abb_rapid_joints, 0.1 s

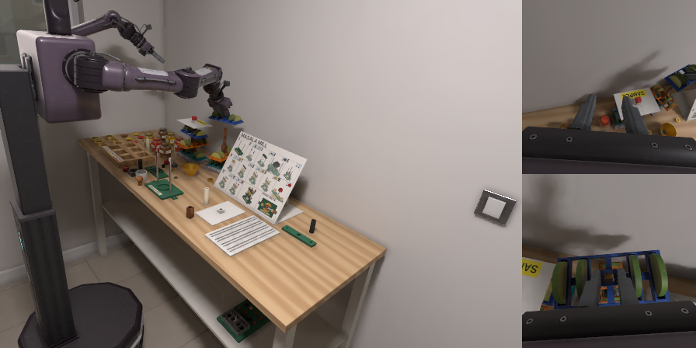R joints 84 13 -81 52 -55 -22 102, 758 -32 308, 59 17 -79, 28 -96 0, 22. L joints 109 77 -83 98 -63 3 98, 619 367 526, 75 -23 -62, -30 -96 0, 37. Torso joints 930. Base. Camera -278 -1312 721, 66 63 -40, 72 -69 10
T_ROB_R: MoveAbsJ [84.1,12.6,-80.7,52.4,-54.9,-21.7,102.3], vmax, fine, tool0;
T_ROB_R: g_MoveTo 22.4;
T_ROB_L: MoveAbsJ [109.0,76.6,-82.9,98.0,-62.8,2.6,97.8], vmax, fine, tool0;
T_ROB_L: g_MoveTo 36.9;
Set_torso [930.4];
Set_base [0.0,0.0,0.0];

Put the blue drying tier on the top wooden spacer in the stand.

T_ROB_R: MoveAbsJ [82.6,12.6,-81.2,52.0,-53.1,-21.9,101.5], vmax, fine, tool0;
T_ROB_R: g_MoveTo 16.5;
Set_base [0.0,0.1,0.0];
